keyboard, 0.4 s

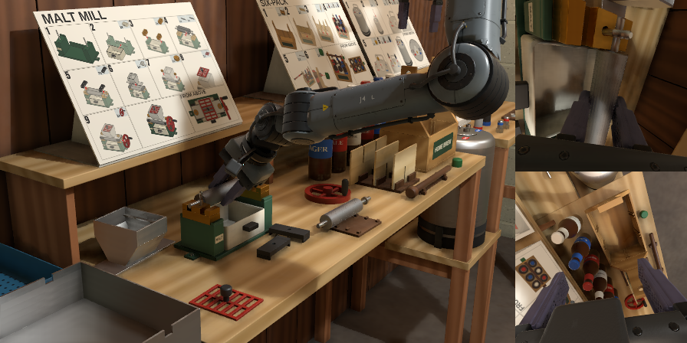R 450 158 1846, -3 100 0, 65 2 -76, 94. L -71 433 1225, -52 76 38, -61 -65 45, 31. Base. Camera 1332, 0 30 95, 100 0 0

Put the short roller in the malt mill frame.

L> a1 f6 w1 z10
